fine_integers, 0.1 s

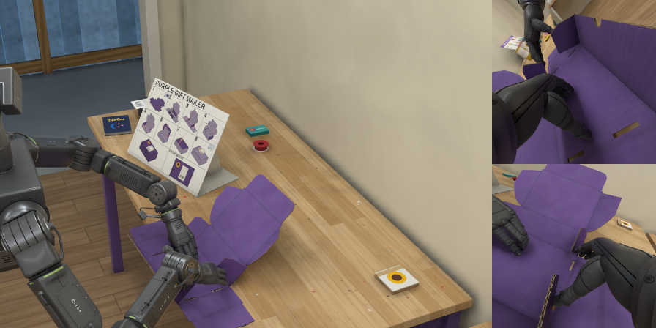R 508 -118 830, 0 42 -91, 100 8 4, 81, tips 14 -10 103, 18 92 103, 3 92 104, -10 93 101, -24 90 84. L 501 58 793, 7 1 -100, -14 99 0, 75, tips 10 4 105, 16 -85 105, 1 -82 104, -10 -84 102, -23 -83 89. Base. Camera -15 -1616 2118, 35 79 -50, 92 -40 0
50775,-11837,83048,-18917,-20765,-4591,8060,1377,-1025,10282,1772,9170,10321,344,9192,10386,-1036,9264,10085,-2364,9007,8391,50140,5786,79289,-2082,30682,53,7526,1002,436,10455,1578,-8511,10471,128,-8188,10369,-1041,-8351,10192,-2330,-8268,8857,0,0,0

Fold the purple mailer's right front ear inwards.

49296,-18202,83303,-18804,-21523,-5784,8060,1512,-1163,10186,1773,9170,10221,323,9259,10377,-1038,9262,10088,-2372,9008,8390,49726,5959,77847,-1959,30835,437,7315,1298,305,10498,1745,-8294,10554,345,-8240,10530,-1024,-8342,10193,-2361,-8364,8760,9,3,4
